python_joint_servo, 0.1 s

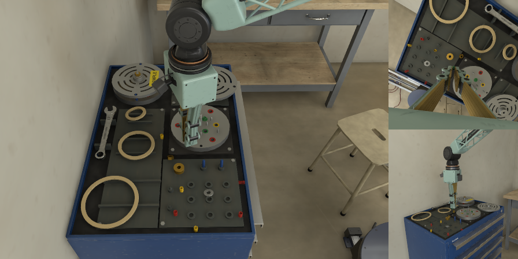R joints 6 50 67 0 63 -27, 995 -96 107, 1 1 -100, 36 -93 0, 8. Torso joints 163. Camera 991 469 763, -1 -67 -74, -100 1 0
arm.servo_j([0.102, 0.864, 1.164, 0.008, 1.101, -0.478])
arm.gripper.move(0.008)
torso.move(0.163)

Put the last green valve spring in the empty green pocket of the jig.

arm.servo_j([0.151, 0.834, 1.229, 0.000, 1.074, -0.315])
arm.gripper.move(0.000)
